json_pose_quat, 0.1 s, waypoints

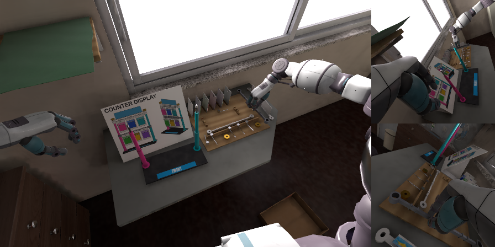R 822 -245 57, 0 6 -100, -18 98 6, 1, tips 21 47 153, 30 67 155, 5 69 154. L 508 584 418, 15 -14 -98, -69 70 -21, 24, tips 21 -35 153, 30 -80 155, 6 -80 155. Base. Camera 132 279 865, 63 -9 -77, -21 -98 -5
{"right": {"position": [0.822, -0.245, 0.057], "rotation": [0.001, -0.089, 0.996, 0.028], "gripper": 0.001, "thumb": [0.021, 0.047, 0.153], "index": [0.030, 0.067, 0.155], "middle": [0.005, 0.069, 0.154]}, "left": {"position": [0.508, 0.584, 0.418], "rotation": [0.043, -0.379, 0.920, -0.094], "gripper": 0.024, "thumb": [0.021, -0.035, 0.153], "index": [0.030, -0.080, 0.155], "middle": [0.006, -0.080, 0.155]}, "base": [0.000, 0.000, 0.000]}

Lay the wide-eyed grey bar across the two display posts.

{"right": {"position": [0.798, -0.208, 0.095], "rotation": [0.005, -0.010, 0.999, 0.030], "gripper": 0.000, "thumb": [0.023, 0.069, 0.144], "index": [0.029, 0.052, 0.148], "middle": [0.006, 0.062, 0.151]}, "left": {"rotation": [0.044, -0.382, 0.918, -0.093], "gripper": 0.025, "thumb": [0.022, -0.034, 0.153], "index": [0.030, -0.081, 0.155]}, "base": [0.000, 0.000, 0.001]}
